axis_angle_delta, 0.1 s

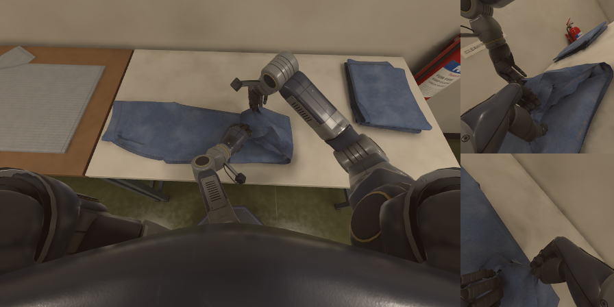R 517 -89 932, -16 -3 -99, 97 20 -17, 0, tips 13 41 125, 22 52 126, 1 51 125, -13 47 122, -28 49 109. L 414 -56 861, 44 -31 -85, -69 49 -53, 38, tips 15 -20 124, 21 -73 125, 4 -73 125, -12 -74 122, -28 -76 109. Base. Head 0 66. Camera 92 -1 1459, 41 0 -91, 0 -100 0

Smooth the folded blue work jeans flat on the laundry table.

right position: 0.0 0.0 0.0; rotation: -0.98 0.16 -0.13 0.1; gripper: 0.0; thumb: 0.7 3.9 -2.2; index: -0.3 -2.3 -1.1; middle: 0.3 -1.1 -0.6; ring: 0.0 0.0 0.0; little: 0.0 0.0 0.0
left position: 0.9 -0.5 -0.2; rotation: -0.22 -0.71 0.66 0.1; gripper: 3.7; thumb: 0.0 0.0 -0.1; index: 0.0 0.0 0.0; middle: 0.0 0.0 0.0; ring: 0.0 0.0 0.0; little: 0.0 0.1 0.0
base: 0.0 0.0 0.0
